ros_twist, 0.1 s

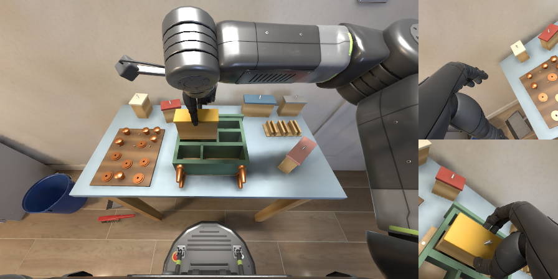R 430 39 195, 0 0 -100, 100 -1 0, 47, tips 15 16 124, 24 77 125, 7 77 125, -10 43 56, -22 42 51. L 328 419 367, 0 0 -100, -100 0 0, 96, tips 15 12 123, 21 -106 124, 4 -106 125, -13 -107 122, -28 -104 102. Base. Head 0 46. Camera 133 3 468, 60 0 -80, 0 -100 0

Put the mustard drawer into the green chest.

right_twist: {linear: {x: 0.007, y: 0.004, z: -0.038}, angular: {x: 0.09, y: 0.00, z: 0.00}}
right_gripper: {position: 0.032}
right_thumb: {thumb_x: 0.000, thumb_y: 0.000, thumb_z: 0.000}
right_index: {index_x: 0.000, index_y: 0.000, index_z: 0.000}
right_middle: {middle_x: 0.000, middle_y: 0.000, middle_z: 0.000}
right_ring: {ring_x: 0.000, ring_y: 0.000, ring_z: 0.000}
right_little: {little_x: 0.000, little_y: 0.000, little_z: 0.000}
left_twist: {linear: {x: 0.000, y: 0.000, z: 0.000}, angular: {x: 0.00, y: 0.00, z: 0.00}}
left_gripper: {position: 0.096}
left_thumb: {thumb_x: 0.000, thumb_y: 0.000, thumb_z: 0.000}
left_index: {index_x: 0.000, index_y: 0.000, index_z: 0.000}
left_middle: {middle_x: 0.000, middle_y: 0.000, middle_z: 0.000}
left_ring: {ring_x: 0.000, ring_y: 0.000, ring_z: 0.000}
left_little: {little_x: 0.000, little_y: 0.000, little_z: 0.000}
cmd_vel: {linear: {x: 0.000, y: 0.000}, angular: {z: 0.00}}
head: {pan: 0.00, tilt: 0.00}
